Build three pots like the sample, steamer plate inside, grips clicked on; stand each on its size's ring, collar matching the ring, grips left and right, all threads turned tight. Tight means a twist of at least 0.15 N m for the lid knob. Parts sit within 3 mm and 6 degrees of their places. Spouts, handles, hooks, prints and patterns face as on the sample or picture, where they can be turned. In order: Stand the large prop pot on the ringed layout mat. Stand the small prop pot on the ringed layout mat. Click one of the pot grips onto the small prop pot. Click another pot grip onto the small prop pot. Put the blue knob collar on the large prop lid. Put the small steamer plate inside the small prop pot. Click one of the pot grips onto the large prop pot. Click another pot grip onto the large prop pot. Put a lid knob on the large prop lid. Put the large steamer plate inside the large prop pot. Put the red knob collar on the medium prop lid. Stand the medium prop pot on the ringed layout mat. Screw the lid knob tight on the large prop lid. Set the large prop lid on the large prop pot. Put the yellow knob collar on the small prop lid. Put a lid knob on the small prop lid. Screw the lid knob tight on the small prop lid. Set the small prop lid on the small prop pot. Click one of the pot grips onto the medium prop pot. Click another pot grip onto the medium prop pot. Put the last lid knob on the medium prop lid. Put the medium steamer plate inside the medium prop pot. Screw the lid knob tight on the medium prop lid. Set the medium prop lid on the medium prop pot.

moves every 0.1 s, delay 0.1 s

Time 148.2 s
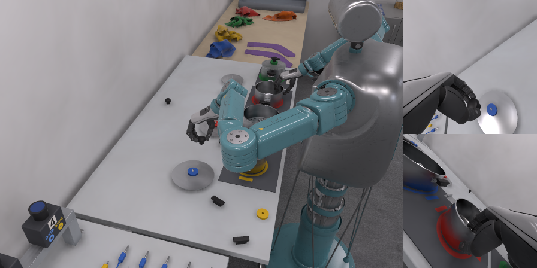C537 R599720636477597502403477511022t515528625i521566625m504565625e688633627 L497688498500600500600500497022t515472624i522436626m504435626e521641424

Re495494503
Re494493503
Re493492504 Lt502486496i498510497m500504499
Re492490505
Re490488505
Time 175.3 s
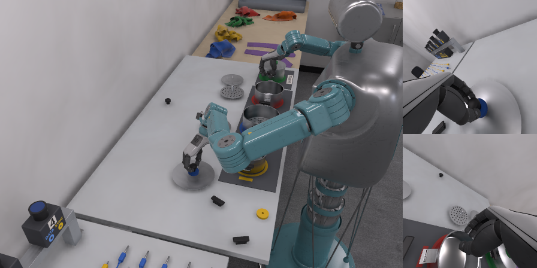C537 R576691626500600500429500571022t515528625i521566625m504565625e660664630 L489721497500600500575500566021t514473624i521436625m504438625e519661443

L500503499500554499500
L500503499500553499500
L501503499500553500500
L501503498500553500500
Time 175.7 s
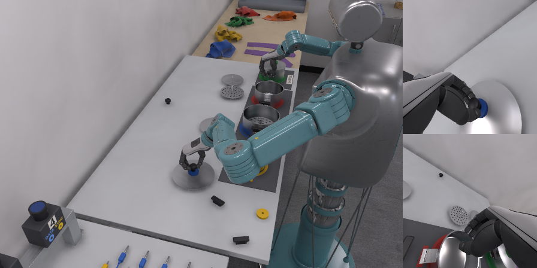C537 R576691626500600500429500571022t515528625i521566625m504565625e661664630 L489721497501600500600499495021t514473624i521436626m504439625e523654425

L501503498500549500500
L501504498500544500500
L501503498500540500500e501486494
L500503498500535500500
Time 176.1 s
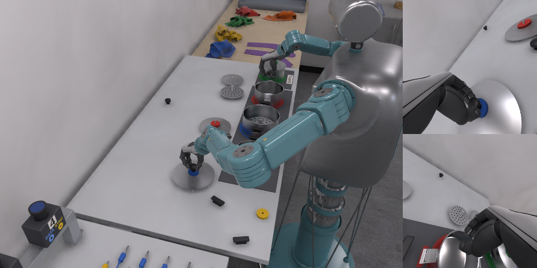C537 R576691626500600500429500571022t515528625i521566625m504565625e661664630 L489721497500600500573500432021t515473624i521436626m504438625e528647415

L499503498500531500500
L499503498500530500500
L499503498500532500500
L499503499500533500500
